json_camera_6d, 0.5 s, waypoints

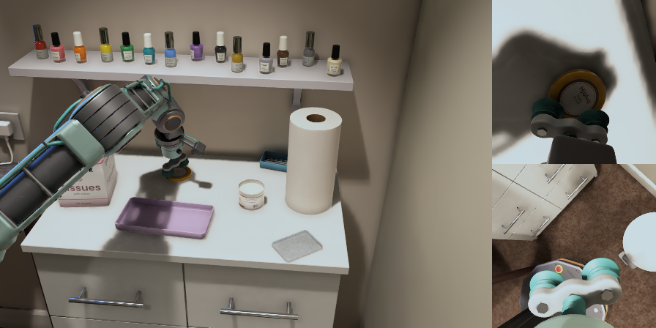R -80 328 566, 4 51 86, 82 48 -32, 40. L -182 8 1263, 0 64 76, 72 -53 45, 40. Camera 701, 1 -85 -52
{"right": {"position": [-0.080, 0.328, 0.566], "rotation": [0.573, -0.716, 0.398, 0.818, 0.477, -0.321], "gripper": 0.040}, "left": {"position": [-0.182, 0.008, 1.263], "rotation": [-0.695, -0.550, 0.463, 0.719, -0.532, 0.448], "gripper": 0.040}}

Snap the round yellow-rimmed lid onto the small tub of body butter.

{"right": {"position": [-0.080, 0.328, 0.566], "rotation": [0.573, -0.716, 0.398, 0.819, 0.476, -0.321], "gripper": 0.040}, "left": {"position": [-0.187, 0.022, 1.285], "rotation": [-0.696, -0.549, 0.463, 0.718, -0.533, 0.448], "gripper": 0.040}}
